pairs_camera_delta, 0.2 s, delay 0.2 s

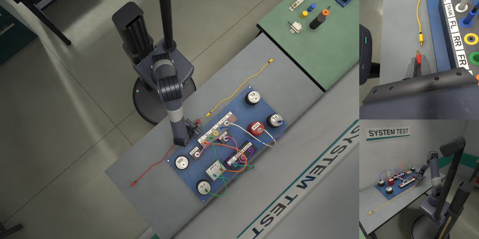R 107 15 1331, 44 -39 81, 76 65 -10, 12. Base. Camera 1370, 0 -14 -99

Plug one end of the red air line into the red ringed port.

position x=+24 y=-110 z=-18 rotation rx=-18.5 ry=-14.7 rz=-10.2 grip=-12 | base forward=+0 left=+0 turn_left=+0.0
